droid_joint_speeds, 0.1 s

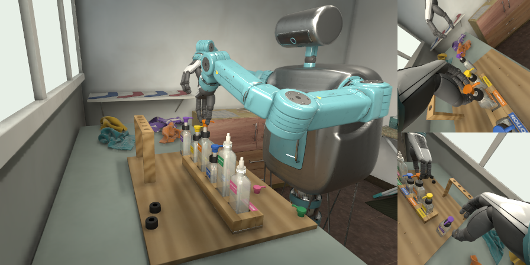R joints 127 90 -86 120 107 -79 20, 391 -342 312, -6 19 -98, 95 32 0, 44, tips 15 17 124, 24 77 125, 6 76 126. L joints 93 14 -66 93 92 -76 -9, 440 -65 242, -1 -1 -100, -6 100 -1, 22, tips 15 -26 124, 24 -65 125, 6 -61 126. Torso joints 297. Base. Camera 749 745 447, -32 -90 -28, -94 33 2

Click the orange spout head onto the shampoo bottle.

[0.00, 0.00, 0.00, 0.00, 0.00, 0.00, 0.00, 0.54, 0.000, 0.000, 0.000, 0.000, 0.000, 0.000, 0.000, 0.000, 0.000, 0.00, 0.00, 0.00, 0.00, 0.00, 0.00, 0.00, 0.95, 0.001, 0.027, 0.008, -0.001, -0.018, 0.002, 0.000, -0.025, 0.010, 0.000, 0.000, 0.000, 0.00]
